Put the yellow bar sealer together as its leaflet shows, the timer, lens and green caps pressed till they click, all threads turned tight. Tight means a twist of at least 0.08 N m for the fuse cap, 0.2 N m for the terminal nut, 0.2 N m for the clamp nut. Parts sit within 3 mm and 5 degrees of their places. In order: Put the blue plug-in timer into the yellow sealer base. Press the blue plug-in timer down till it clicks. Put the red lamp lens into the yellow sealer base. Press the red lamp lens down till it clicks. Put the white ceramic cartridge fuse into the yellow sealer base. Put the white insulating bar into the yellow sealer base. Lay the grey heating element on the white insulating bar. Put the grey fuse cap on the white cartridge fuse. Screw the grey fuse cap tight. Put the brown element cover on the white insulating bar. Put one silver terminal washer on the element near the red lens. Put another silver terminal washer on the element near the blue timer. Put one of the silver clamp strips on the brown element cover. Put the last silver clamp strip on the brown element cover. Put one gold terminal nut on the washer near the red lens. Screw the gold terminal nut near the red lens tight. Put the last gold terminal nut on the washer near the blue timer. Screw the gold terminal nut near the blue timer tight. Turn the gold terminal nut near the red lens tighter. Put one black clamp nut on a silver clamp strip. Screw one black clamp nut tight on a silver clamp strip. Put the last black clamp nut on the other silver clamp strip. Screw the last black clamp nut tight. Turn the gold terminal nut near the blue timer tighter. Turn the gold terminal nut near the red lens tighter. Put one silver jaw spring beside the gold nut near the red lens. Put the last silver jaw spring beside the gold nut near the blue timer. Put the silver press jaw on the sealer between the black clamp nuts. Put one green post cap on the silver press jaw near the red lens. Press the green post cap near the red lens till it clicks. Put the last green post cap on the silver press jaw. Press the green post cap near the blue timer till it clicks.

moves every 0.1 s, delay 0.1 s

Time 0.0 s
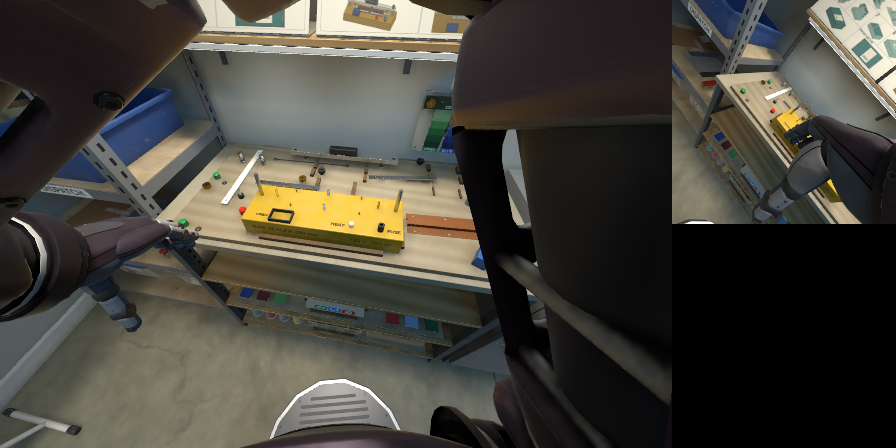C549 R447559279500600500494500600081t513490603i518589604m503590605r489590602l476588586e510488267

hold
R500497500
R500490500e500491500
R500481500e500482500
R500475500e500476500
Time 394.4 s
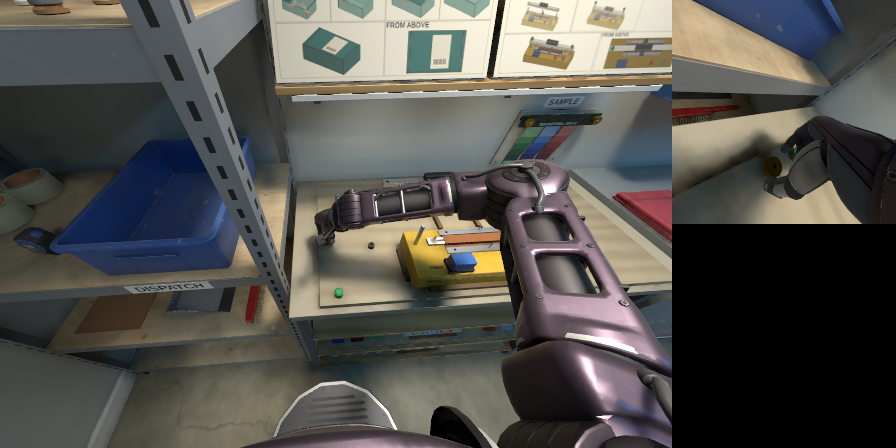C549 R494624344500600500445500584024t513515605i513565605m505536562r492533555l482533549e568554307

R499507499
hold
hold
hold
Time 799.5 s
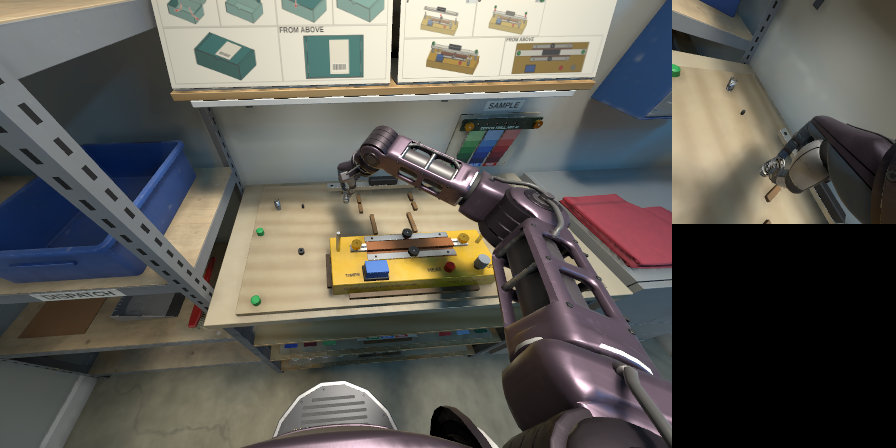C549 R514600365501600500450500587006t513526604i513552605m506538554r492535548l482534544e579563300

R552487478499492500500e544493470
R552488478499492500500e540491469
R551488478499492500500
R552487478500492500500
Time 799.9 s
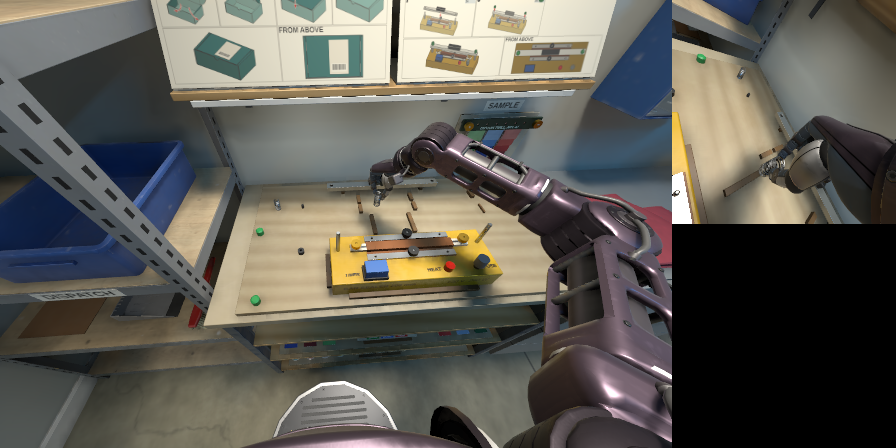C549 R535595356501600500441500581006t513526604i513552605m506538554r492535548l482534544e596560287

R551487478500492500500
R552487479500492500500
R551487479499492500500
R551487479499492500500
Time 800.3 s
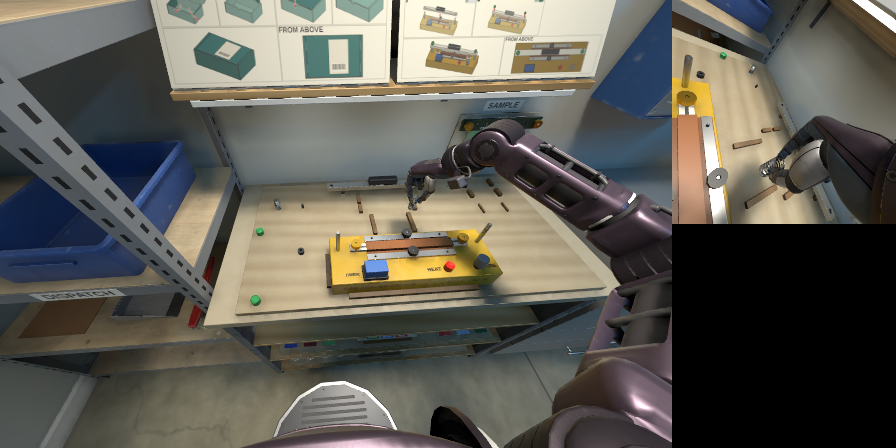C549 R555590348500600501433500574006t513526604i513552605m506538554r492535548l482534544e606557274

R551487478499492499500
R551487478500492499500
R550488479500493500500
R549489480500493500500
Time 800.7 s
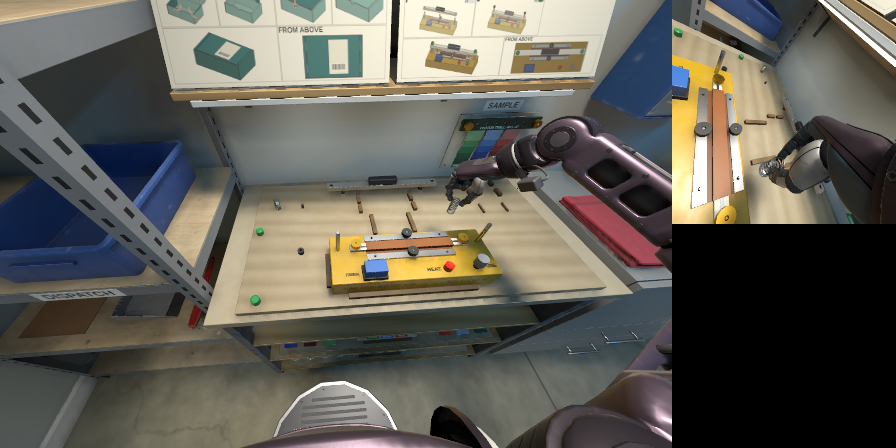C549 R576585339500600500425500566006t513526604i513552605m506538554r492535548l482534544e612554262

R541496483500494500500
R530505487500495499500
R517509493
R506506497
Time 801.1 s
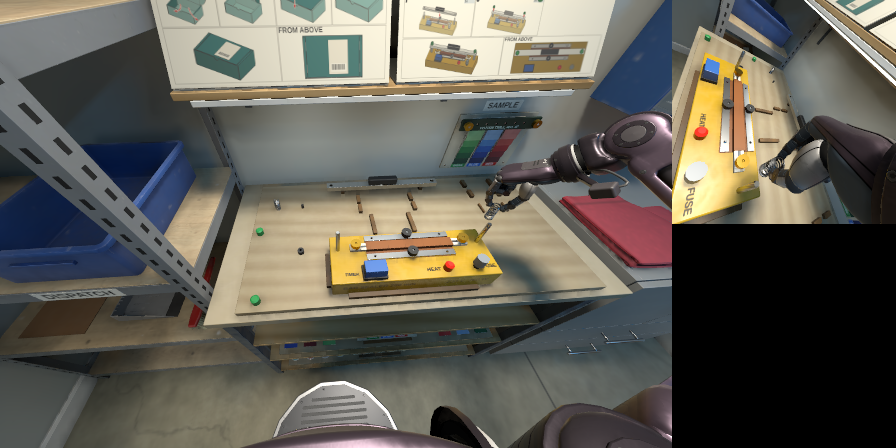C549 R591585333500600501420500560006t513526604i513552605m506538554r492535548l482534544e614553256

R500502499499499500500
hold
R499499500500500500500
hold
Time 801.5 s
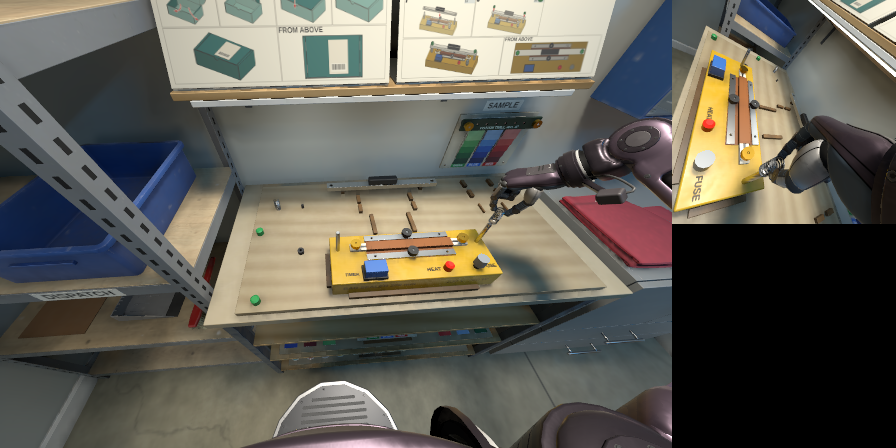C549 R592586332500600500420500559006t513526604i513552605m506538554r492535548l482534544e614553256

hold
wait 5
R498500500
hold
hold
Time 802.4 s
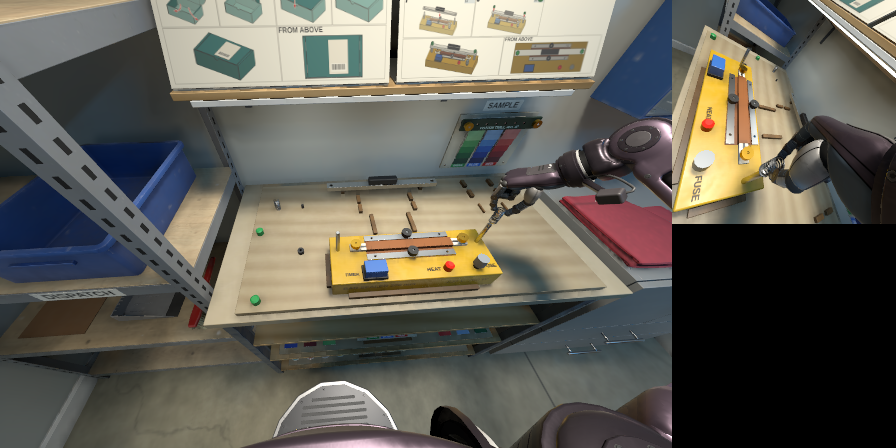C549 R592586333500600500420500560006t513526604i513552605m506538554r492535548l482534544e614553256

R498499500
hold
R499499500
R500500500
R500502500
R500504500
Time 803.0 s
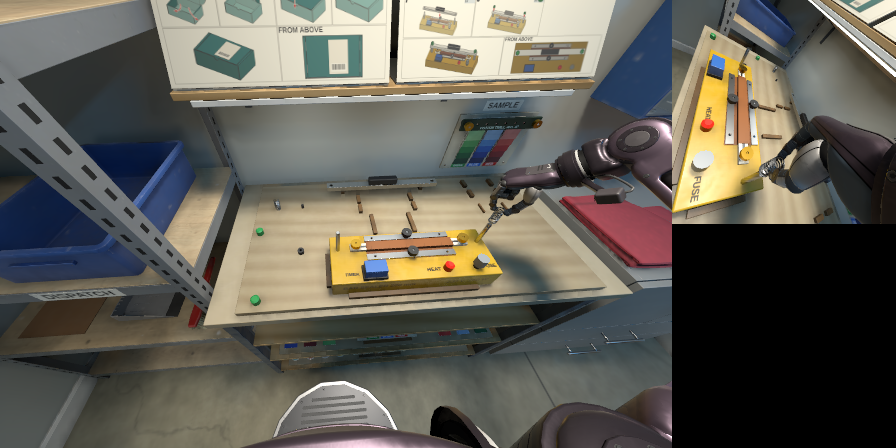C549 R592586333500600500420500560006t513526604i513552605m506538554r492535548l482534544e614553256

R500505501
R500504501
R499503500
R499503499
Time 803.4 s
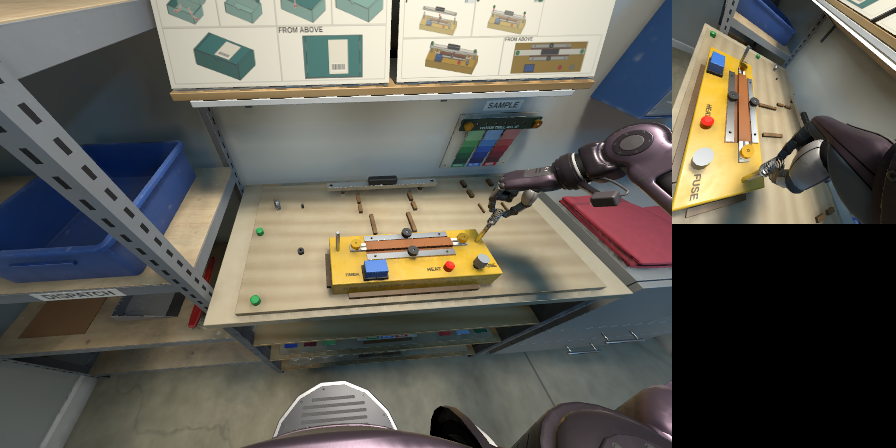C549 R592588333500600500420500560006t513526604i513552605m506538554r492535548l482534544e614554256

R499503499
R499503500
R499503500
R499504500
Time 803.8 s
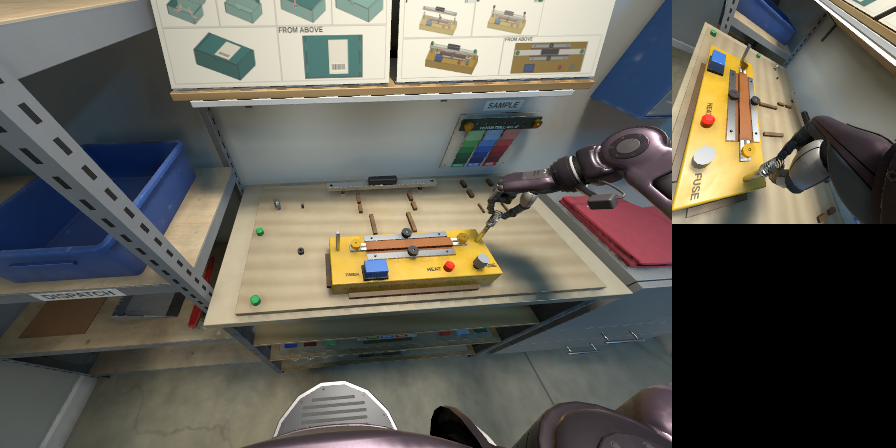C549 R592589333500600500420500560006t513526604i513552605m506538554r492535548l482534544e614554256

R499505499
R499505499
R499505499
R499505500
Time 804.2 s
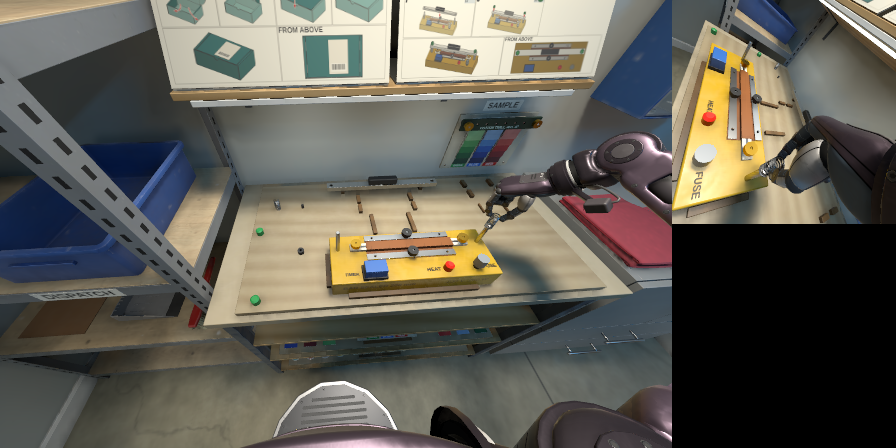C549 R592591333500600500420500560006t513526604i513552605m506538554r492535548l482534544e614554256

R499506500
R498506500
R498506499
R499505499
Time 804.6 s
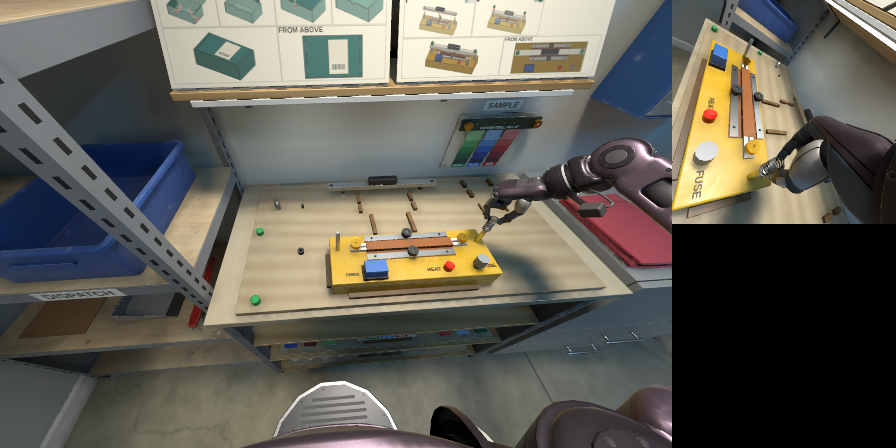C549 R592594333500600500420500560006t513526604i513552605m506538554r492535548l482534544e614555255

R499506500
R499506500
R499506500
R499505499
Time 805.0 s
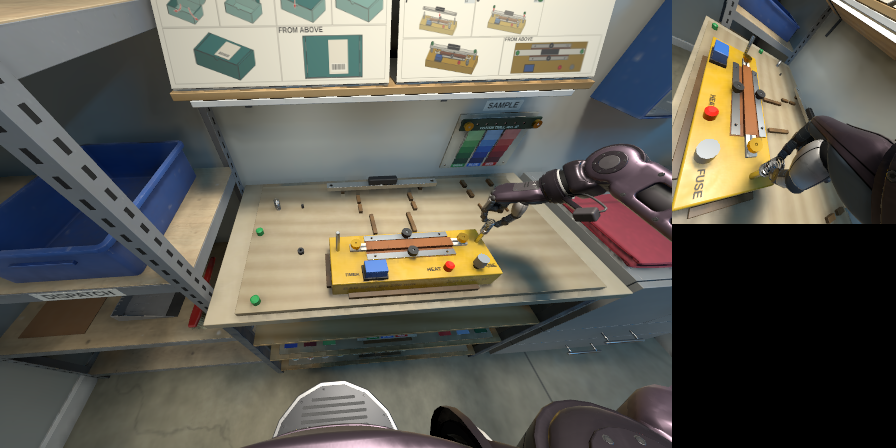C549 R592597333500600500420500560006t513526604i513552605m506538554r492535548l482534544e614555255

R499506499
R499506500
R499506500
R499506500
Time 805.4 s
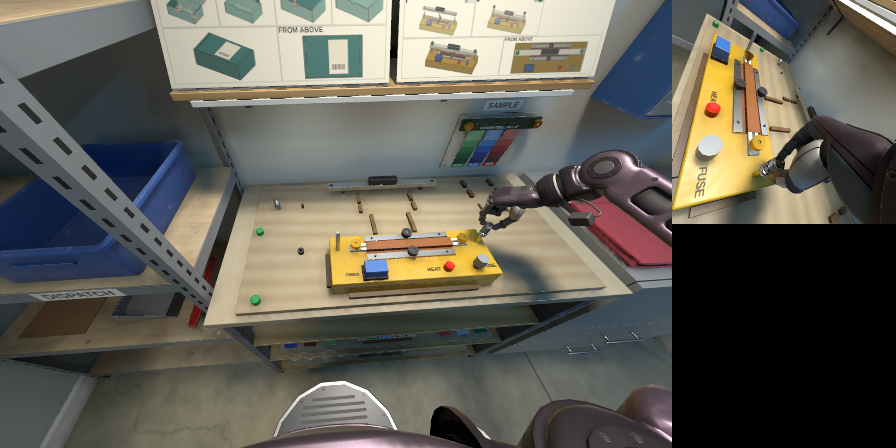C549 R592599333500600500420500560006t513526604i513552605m506538554r492535548l482534544e614556255

R499506499
R499505499
R499505500
R499505500
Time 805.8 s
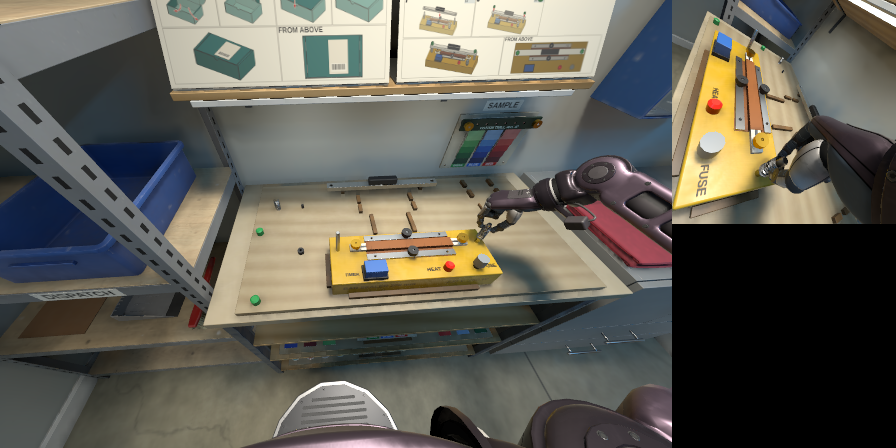C549 R592601333500600500420500560006t513526604i513552605m506538554r492535548l482534544e614556255

R499506500
R499505499
R498504499
R498503500
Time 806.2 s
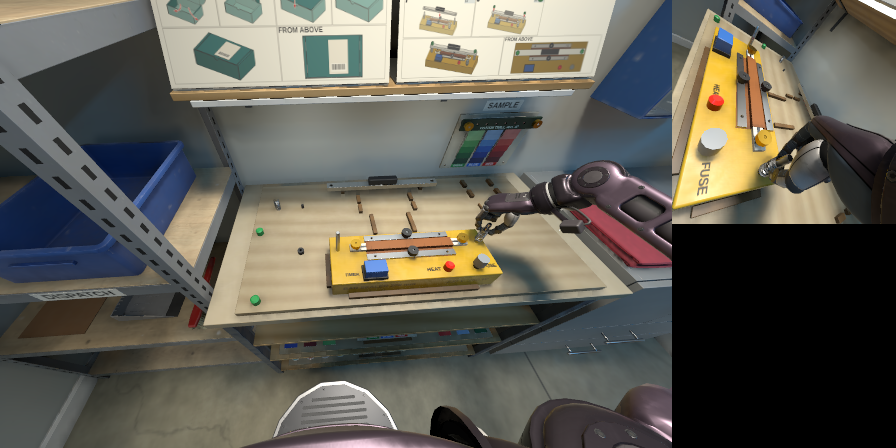C549 R592604333500600500420500560006t513526604i513552605m506538554r492535548l482534544e614557255

R499503500
hold
hold
hold
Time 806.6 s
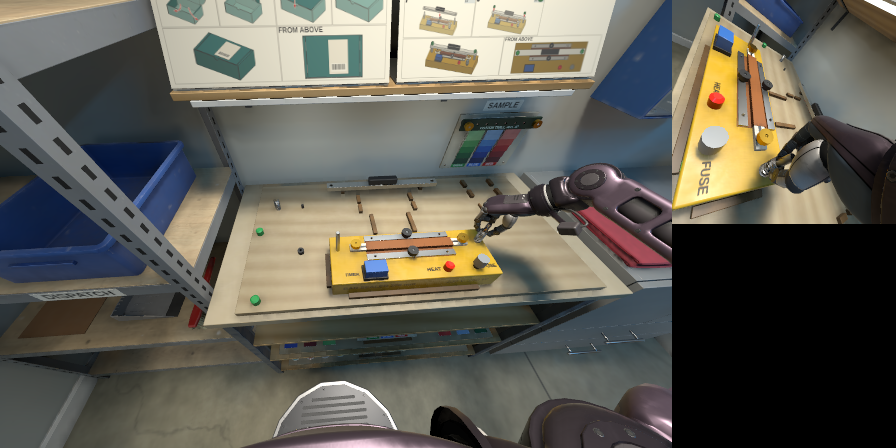C549 R592605333500600500420500560006t513526604i513552605m506538554r492535548l482534544e614557255

Rt501505499i501495499
Rt500502500i500498500
Rt500499500i500501500
Rt500497500i500503500
Rt500495500i500505500
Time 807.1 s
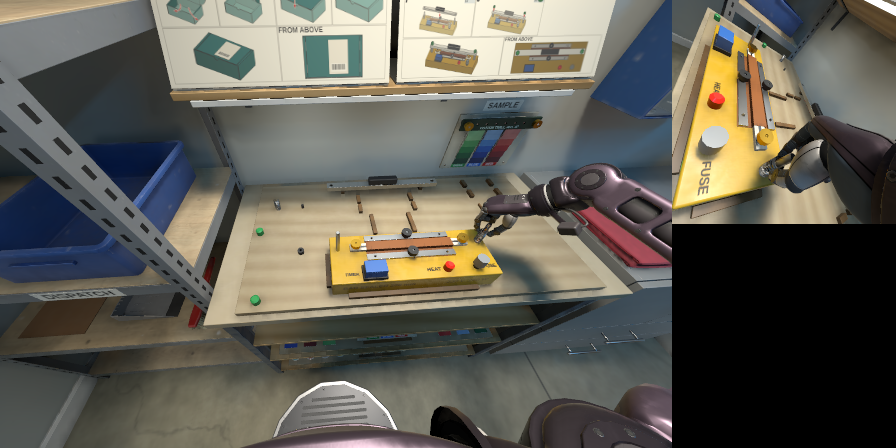C549 R592605333500600500420500560009t513525604i513554606m506538554r492535548l482534544e614557255

Rt500494500i500506500m500500502r500499502l500500501
Rm500498504r500498503l500499504
Rm500499506r500499505
Rt500499500m500500506
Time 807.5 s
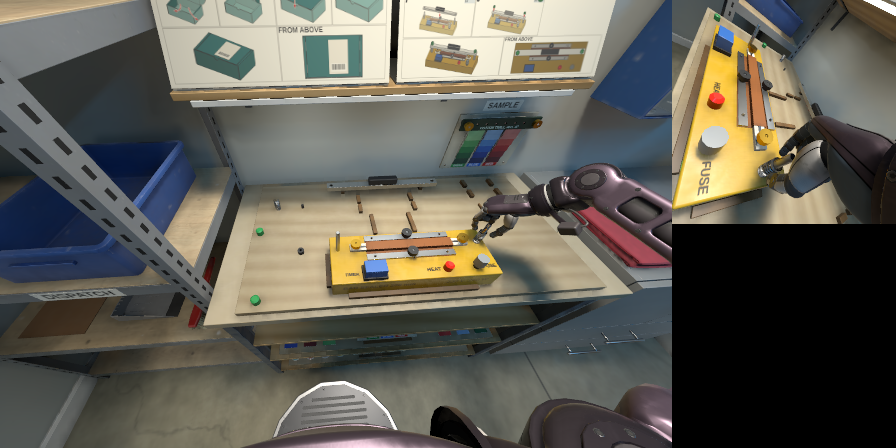C549 R592604333500600500420500560016t513519604i513560606m506536557r492534551l482533547e614557255

Rm500501506r500500503
Rm499501506l500500501
R498499499m499501504r500500502l500500501
R497497499m499501505l500500502
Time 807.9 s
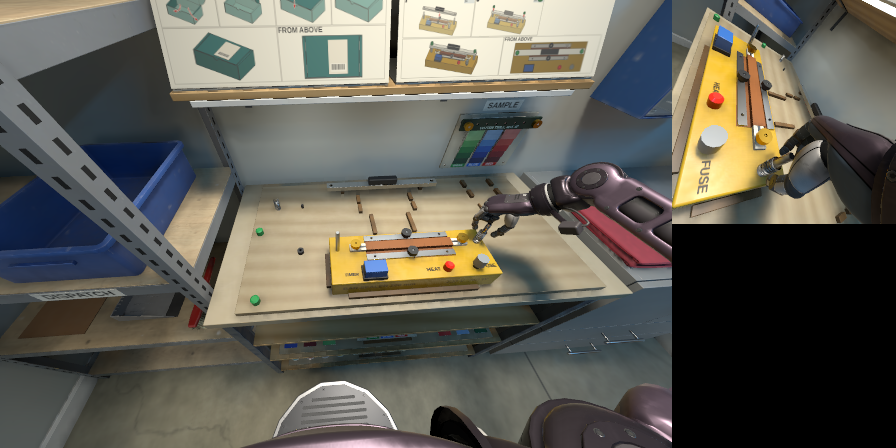C549 R592604333500600500420500560017t512519604i513560606m505537562r492534554l482533548e614557255

R498493499
R499489499m500500502
R499486499m501500500
R499485500m500500498
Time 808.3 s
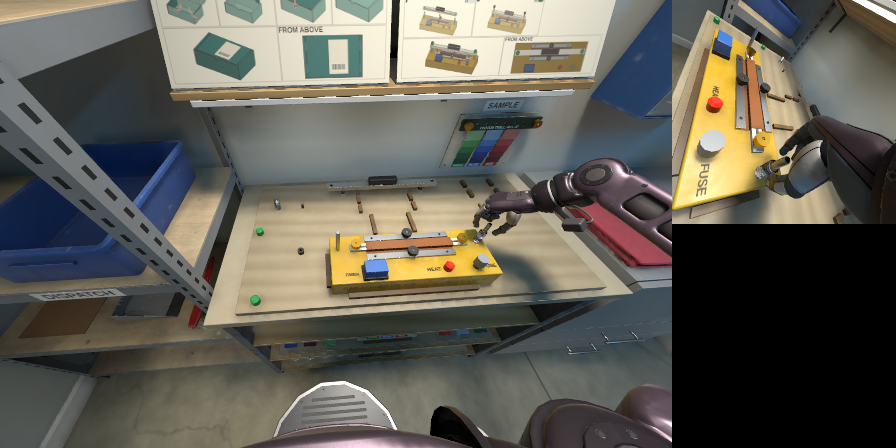C549 R592601333500600500420500560017t512519604i513560606m505537565r492534555l482533550e614556255

R499490500m500500498
hold
Rm500500499
R499499500
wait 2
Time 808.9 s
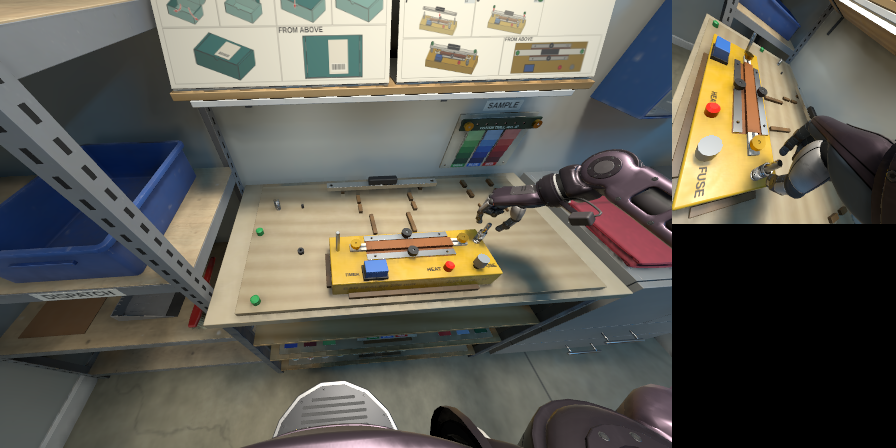C549 R592598333500600500420500560017t512519604i513560606m505537563r492534555l482533550e614556255

hold
R498491500
R497483500
R492479503500502500500
R486482506500504500500
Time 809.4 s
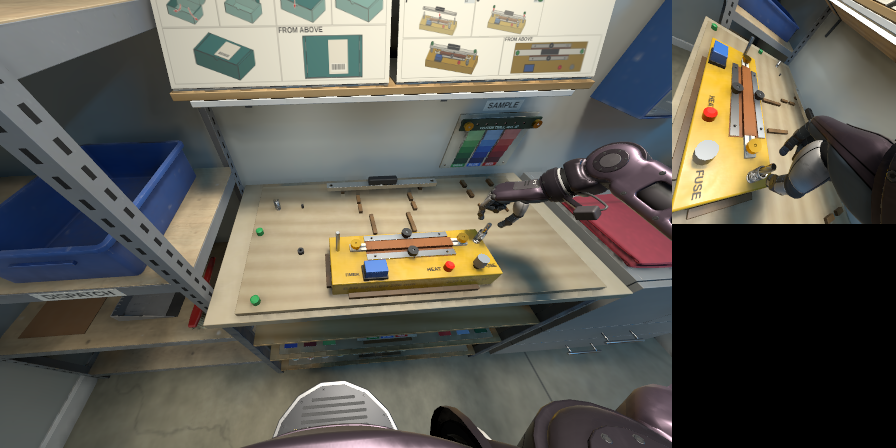C549 R591593334500600500420500561017t512519604i513560606m505537563r492534555l482533550e614555256

R476490512500507500500e498497510
R467500516500509500500
R462508519500510500500
R462512518500510500500
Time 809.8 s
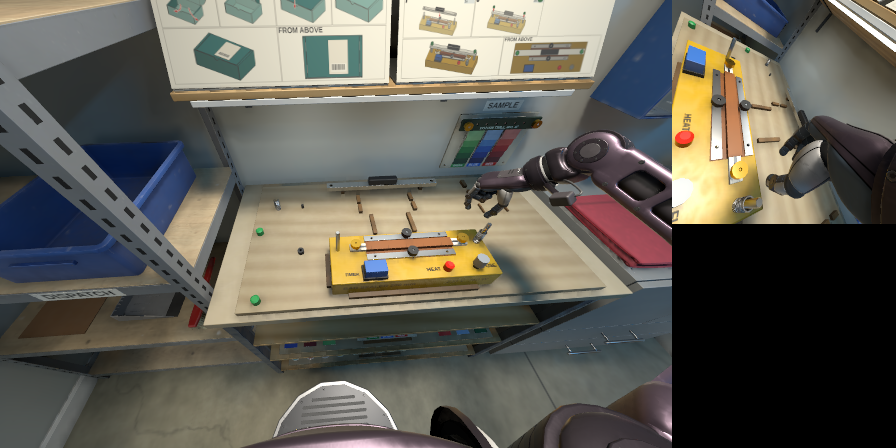C549 R580592340500600500428500569017t512519604i513560606m505537563r492534555l482533550e612555261

R468511515500509500500
R476508511500507500500
R487504506
hold
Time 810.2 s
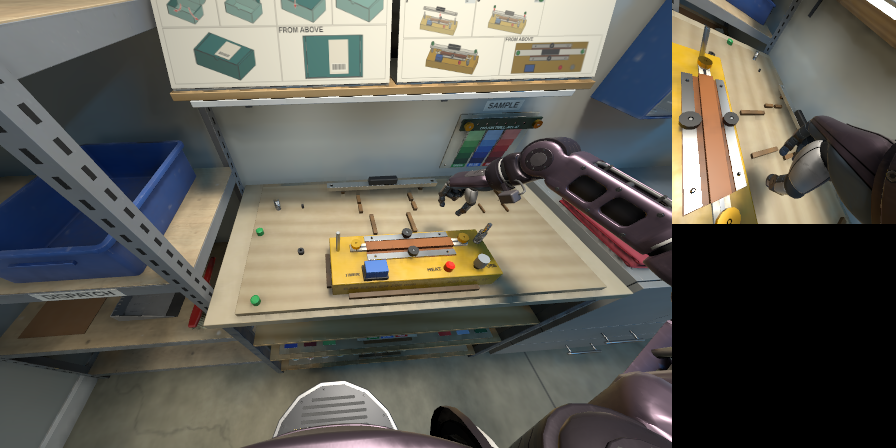C549 R571596345500600499435501576017t512519604i513560606m505537563r492534555l482533550e610557267

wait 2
R499499499
B500500501
B502502510
B505506527
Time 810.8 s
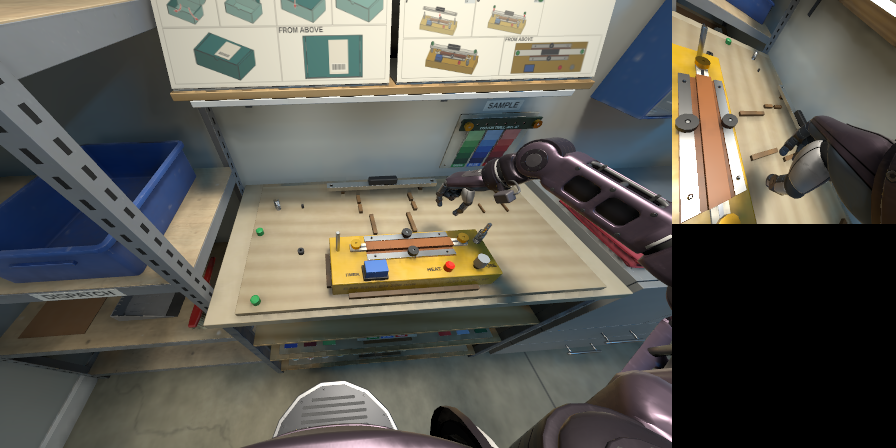C549 R571596345500600500435500576017t512519604i513560606m505537563r492534555l482533550e609557268

B508510546
R496500502500500500500 B510513559
B510514563
B510513560
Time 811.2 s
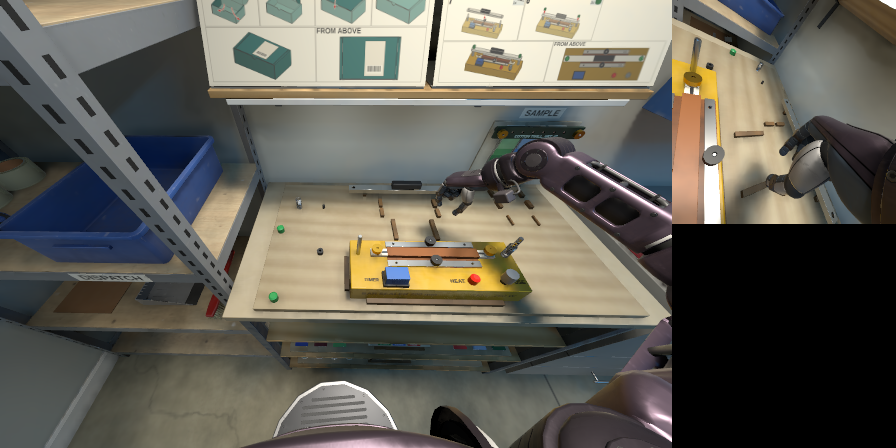C549 R570596345500600500435500576017t512519604i513560606m505537563r492534555l482533550e608557270

B508510550
B506507534
B502503515
hold
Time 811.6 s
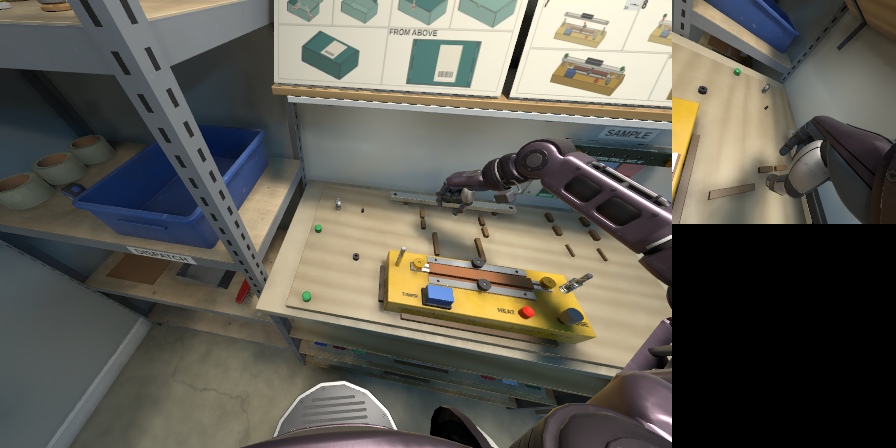C549 R571596345500600500435500576017t512519604i513560606m505537563r492534555l482533550e610557266

hold
hold
hold
R496500501t500499500i500501500
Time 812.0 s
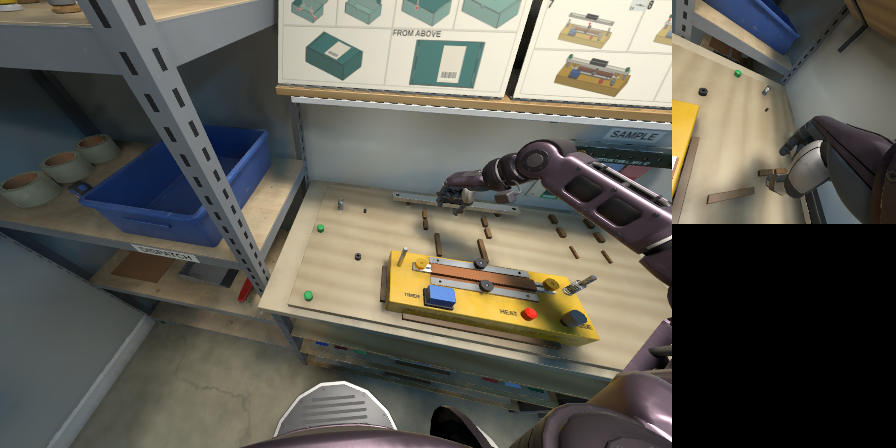C549 R570596345500600500435500576017t512519604i513560606m505537563r492534555l482533550e610557267

R490501504500503500500
R481503509500506500500
R468505516500509500500
R458507521500511500500
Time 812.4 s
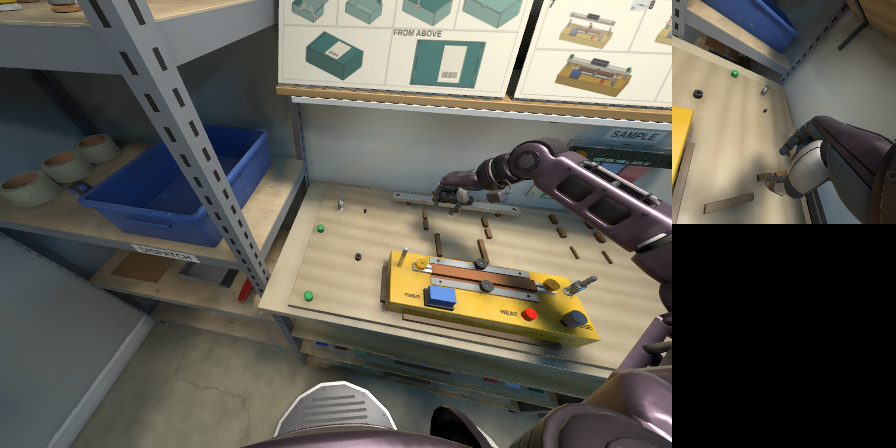C549 R566597347500600500439500579019t512518604i513561606m505537563r492534555l482533550e607559272

R453508524500513500500
R452509524500514500500
R451510524501514500500
R450509524501514500500
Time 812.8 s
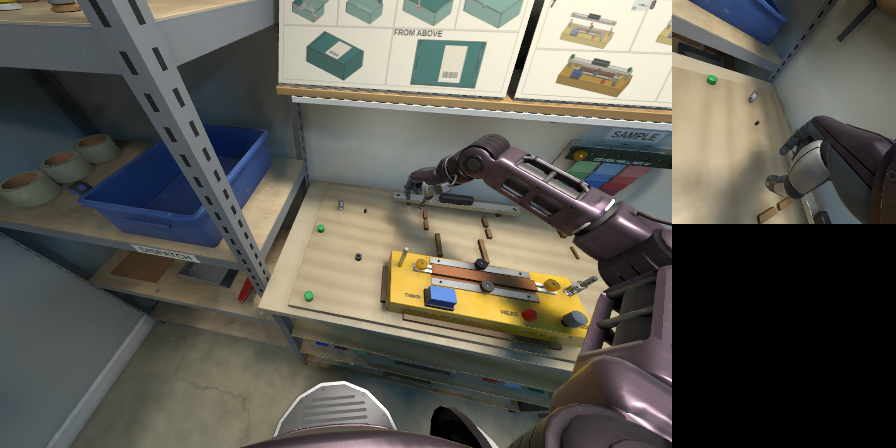C549 R548600357500600499453501588019t512518604i513561606m505537563r492534555l482533550e597562285

R451509525501514500500
R451509525500514500500e459504533
R452509524500514500500
R451508524501514500500
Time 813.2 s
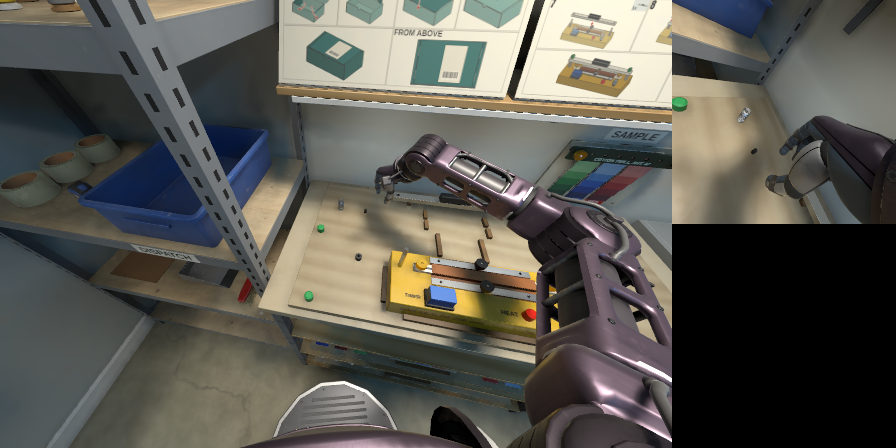C549 R530604367500600499471501596019t512518604i513561606m505537563r492534555l482533550e581564298

R451508524501514499500
R454508522501513499500
R462506518501511500500
R473505513501508500500
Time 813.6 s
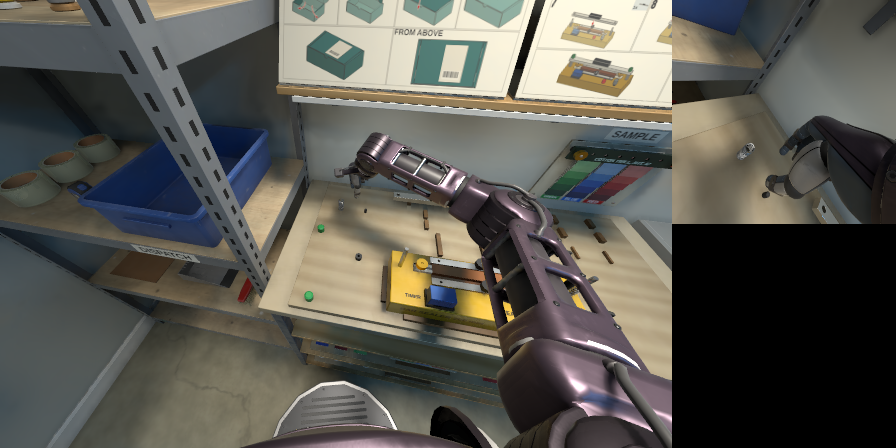C549 R512608377500600500489501599019t512518604i513561606m505537563r492534555l482533550e562566307

R485502507501505500500
R494500502
hold
R500499499500500500500
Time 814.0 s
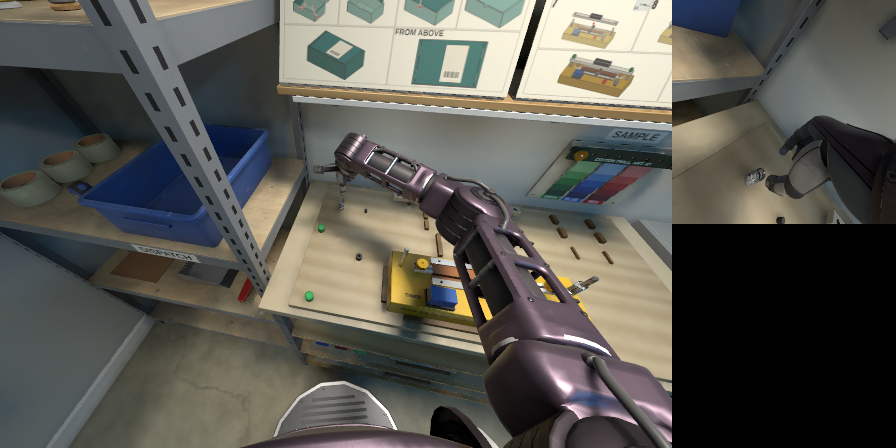C549 R506608380500600500495500600019t512518604i513561606m505537563r492534555l482533550e556566309

hold
hold
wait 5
R500500498
hold
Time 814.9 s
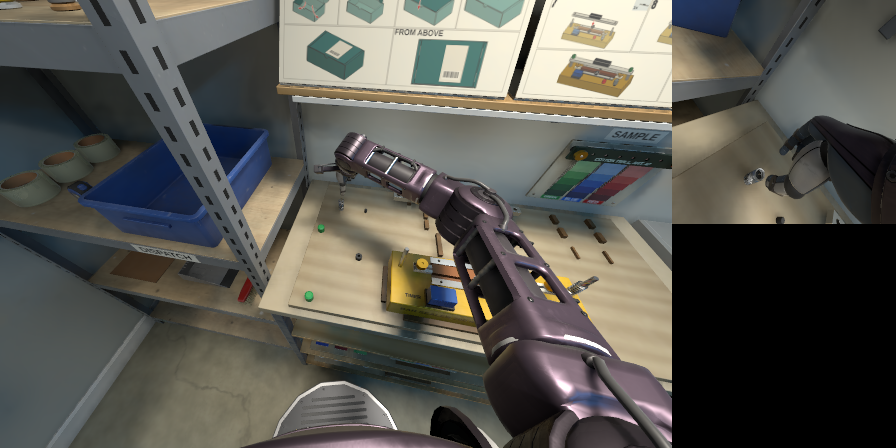C549 R506608380500600500495500600019t512518604i513561606m505537563r492534555l482533550e556566308

hold
hold
R499506498
R499514498
R499521497
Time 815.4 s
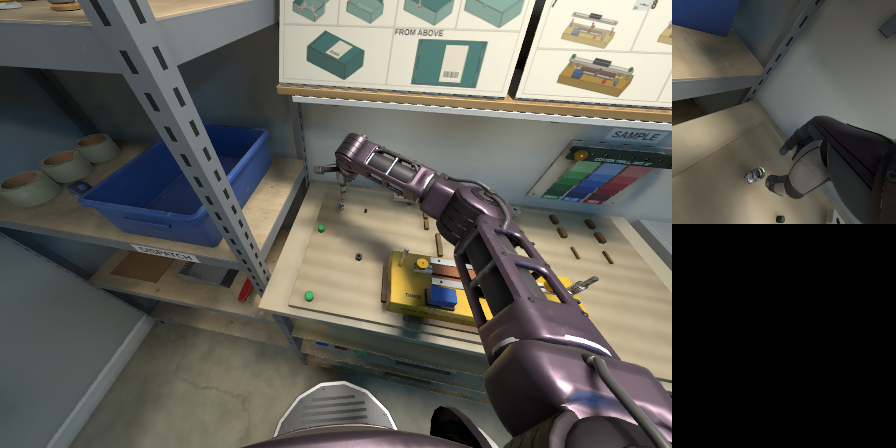C549 R507610379500600500495500600019t512518604i513561606m505537563r492534555l482533550e557568308

R499523497
R499520498
R499514498
R499509499
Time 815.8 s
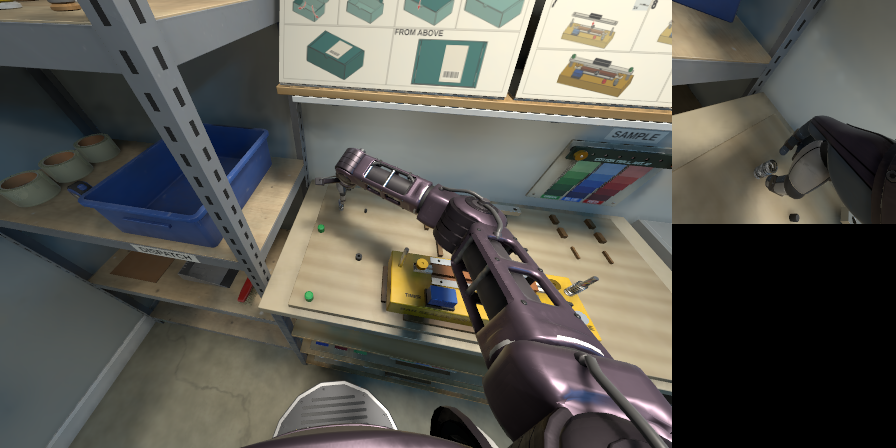C549 R507618379500600500495500600019t512518604i513561606m505537563r492534555l482533550e556572307

R499506499
hold
hold
hold
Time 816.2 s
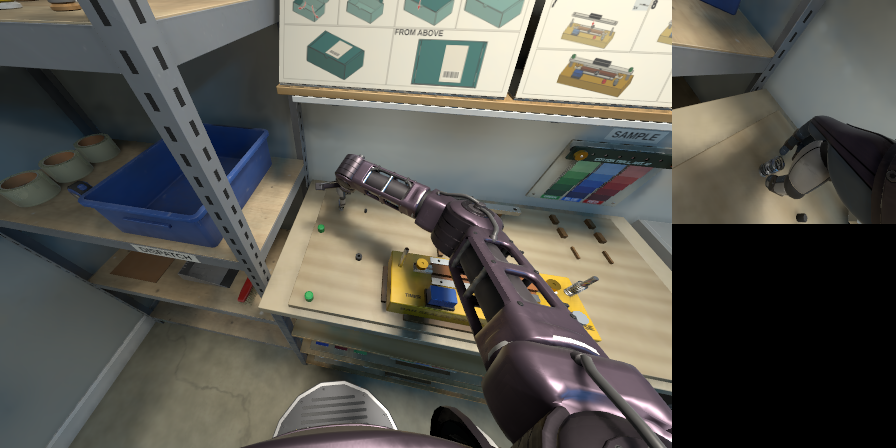C549 R507621379500600500495500600019t512518604i513561606m505537563r492534555l482533550e556573307

R498500499t500505500i499494500
hold
Rt500505500i500494500
Rt500504500i501493500
Rt500504500i501493500
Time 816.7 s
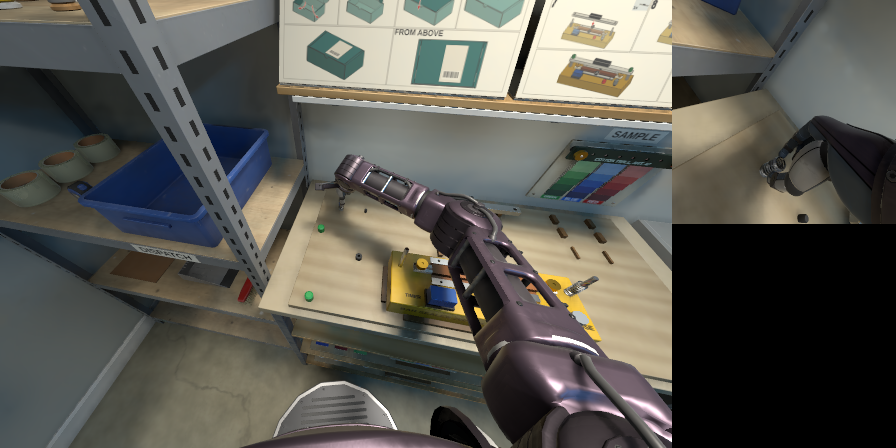C549 R506621379500600500495500600011t513523604i513555606m505537563r492534555l482533550e556573307

Rt500504500i501493500
Rt500501500i500496499
Rt501505498i501493497m500500499r500500499
Rt501508498i501492497m500500497r500500497l501500498
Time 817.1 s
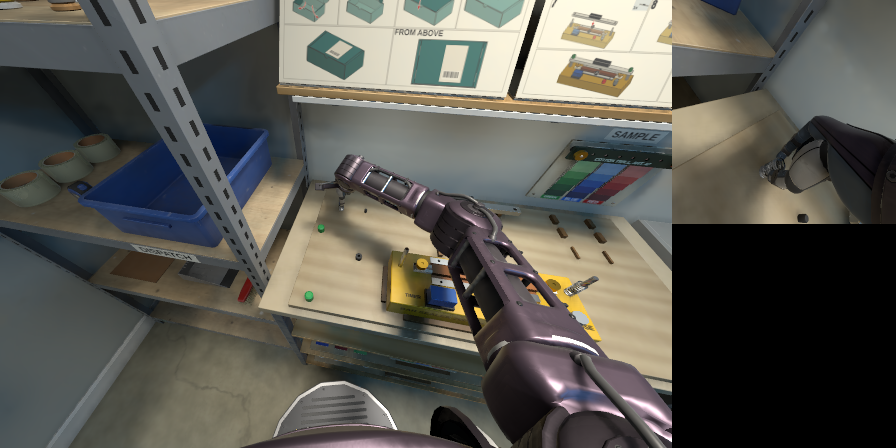C549 R506621379500600500495500600008t512524605i513550606m505537563r492534555l482533550e555573307

hold
Rt500510498i501493498m500500497
Rt500509498i501492498m500500497r500500498l500500498
Rr500500498
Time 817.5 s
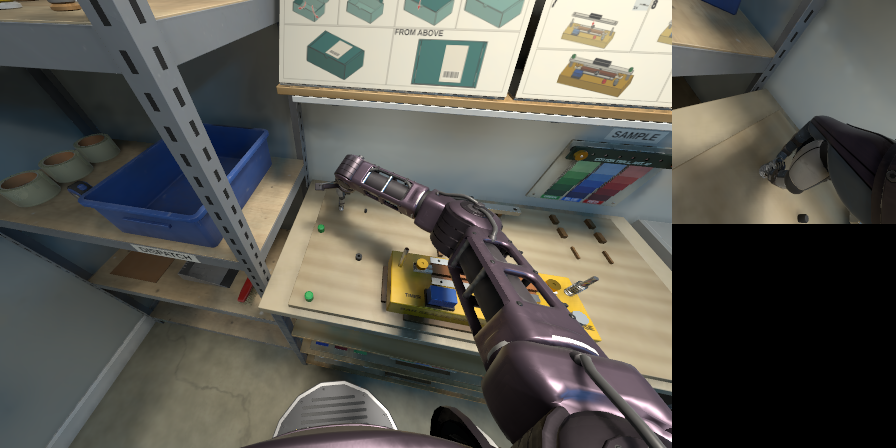C549 R506621379500600500495500600006t513525605i513550606m505537559r492534553l482533548e555573307

R499498498
R499494498t501508498m500500497r499500498l500501498e502494501
R499489499
R500484499
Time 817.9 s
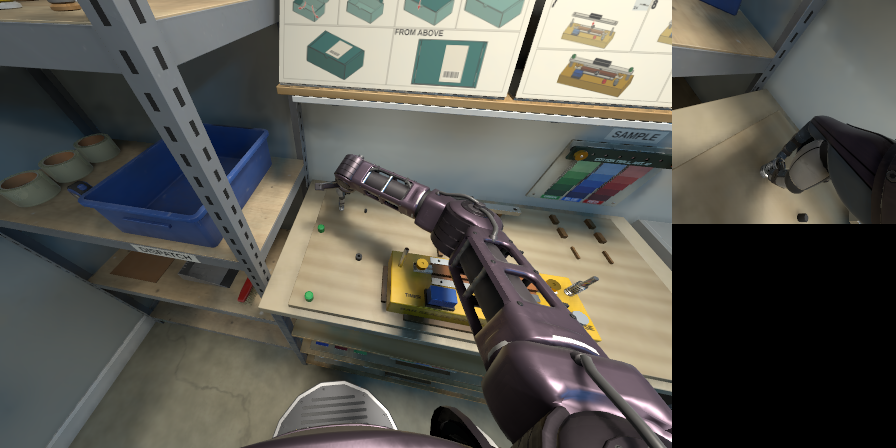C549 R506620379500600500495500600006t513525605i513550606m505537557r492534550l482533546e556571307

R501478495500499500500m500500498r500501499l500501499
R504471489500496500500
R510468479500492500500
R518470466500488500500
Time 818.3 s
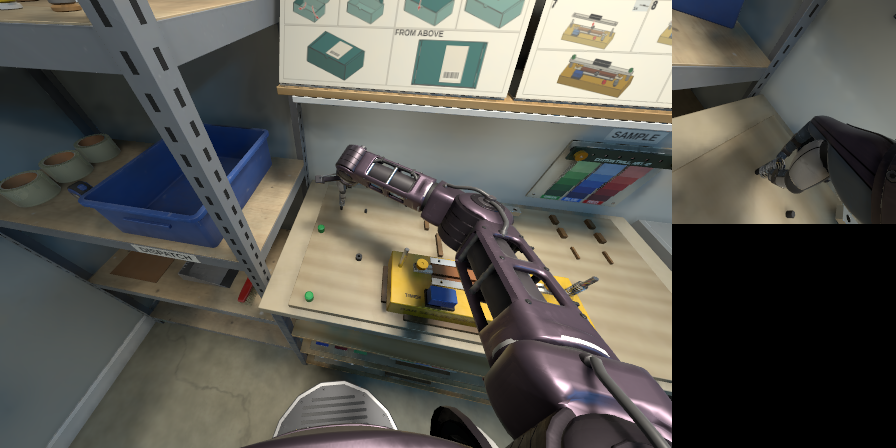C549 R508611376500600500491500600006t513525605i513550606m505538554r492535549l482535544e562567307

R523474455499485500500e551486483
R525476451499483500500e554479478
R525476450499482499500e551478475
R525477450499482500500e547484471
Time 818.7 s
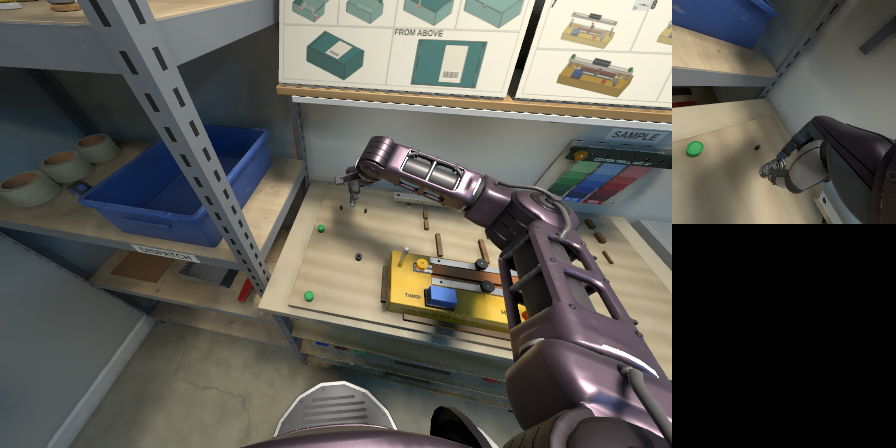C549 R516601360500600500471500596006t513525605i513550606m505537554r492535549l482535544e582561299

R525478450499482500500e542487469
R525477450499482500500
R525477450499482500500
R525477450499482500500
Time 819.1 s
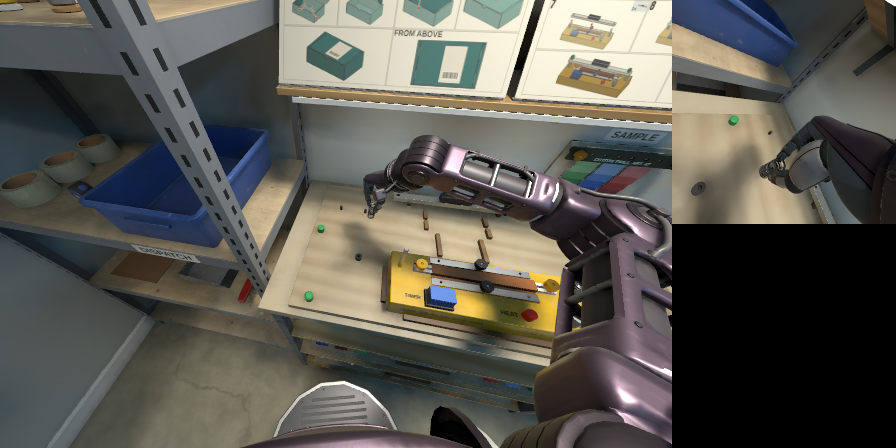C549 R526592341500600500449500586006t513525605i513550606m505537554r492535549l482535544e598556285

R524479452499483500500
R523481454499483500500
R519489460499486500500
R514500470499489500500
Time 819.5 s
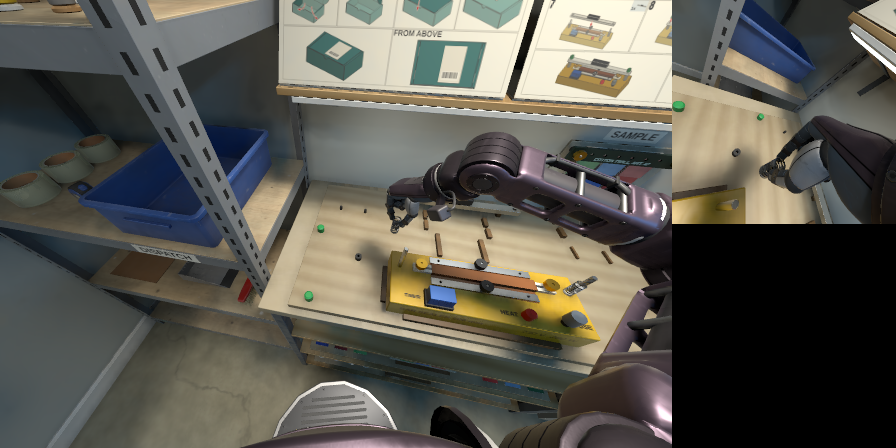C549 R536584322500600500431500573006t513525605i513550606m505537554r492535549l482535544e609553270

R508507482499493500500
R503506493t499508498r500501499
hold
R499500500
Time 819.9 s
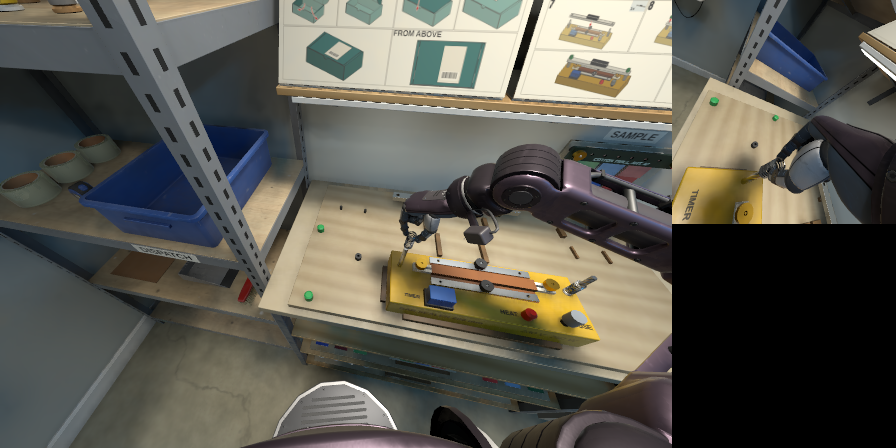C549 R539586316500600500426500567006t512525605i513550606m505537554r492535549l482535544e611553265

hold
hold
hold
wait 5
R498500500t502508498
